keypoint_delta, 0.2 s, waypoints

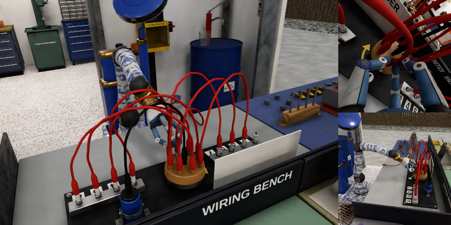R -1 458 695, 48 54 -69, -74 -17 -65, 8, tips 0 -17 145, 4 8 142, -7 7 143. Base. Camera 592, -2 45 89, 100 4 0

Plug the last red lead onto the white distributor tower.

R500498498509505510490501493t500530482i476481477m526482474 B500500499
